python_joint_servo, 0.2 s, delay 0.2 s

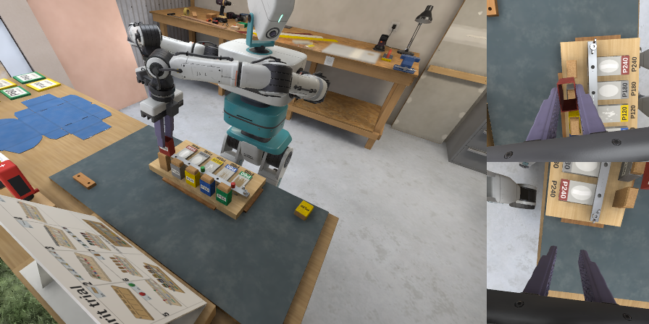R joints 112 58 -88 118 110 -102 -27, 372 -241 1051, 0 1 -100, 100 -1 0, 37. L joints 111 -6 -100 56 117 -86 -25, 501 -94 1039, 0 -13 -99, -100 -8 1, 27. Torso joints 347. Base. Camera 923 427 1512, -67 -35 -65, -52 85 8
right.servo_j([1.952, 1.009, -1.540, 2.056, 1.922, -1.775, -0.476])
right.gripper.move(0.037)
left.servo_j([1.934, -0.099, -1.743, 0.981, 2.050, -1.496, -0.435])
left.gripper.move(0.027)
torso.move(0.347)
base.move(0.000, 0.000, 0.000)

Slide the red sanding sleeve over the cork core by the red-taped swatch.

left.servo_j([1.890, -0.177, -1.731, 0.944, 2.015, -1.459, -0.467])
left.gripper.move(0.023)
